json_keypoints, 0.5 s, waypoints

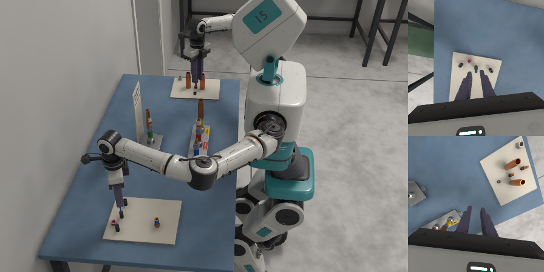R 399 -270 1021, 0 1 -100, -52 -86 0, 27. L 532 447 939, 0 0 -100, 41 -91 0, 24. Base. Camera 78 1370 2008, 13 -77 -62, -98 -18 1
{"right": {"points": [398.5, -271.1, 1141.3, 410.6, -250.5, 1021.4, 386.5, -290.4, 1021.2]}, "left": {"points": [531.8, 446.6, 1058.5, 540.9, 426.6, 938.5, 523.0, 466.7, 938.5]}, "base": [0.0, 0.0, 0.000]}

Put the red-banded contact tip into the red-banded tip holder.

{"right": {"points": [440.4, -455.9, 1088.2, 448.3, -434.0, 968.2, 432.4, -477.8, 968.3]}, "left": {"points": [531.9, 446.6, 1058.3, 541.1, 426.8, 938.3, 523.1, 466.9, 938.4]}, "base": [0.2, 0.0, 0.000]}
